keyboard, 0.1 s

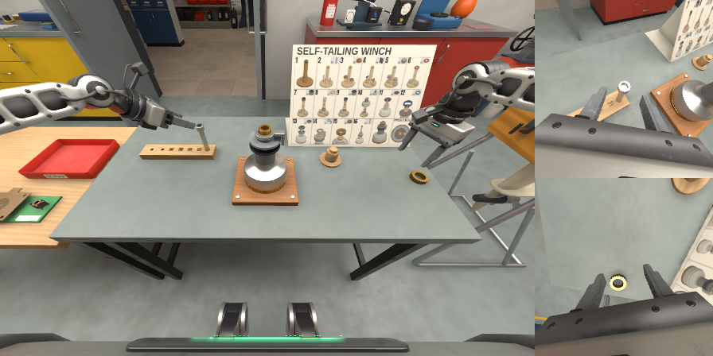R 433 357 390, -1 100 0, -43 0 91, 66. L -254 304 482, 48 67 57, 76 0 -65, 58. Base. Head 0 50. Camera 470, 0 77 64, 100 0 0

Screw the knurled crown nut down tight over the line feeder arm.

R> d21 f9 q1
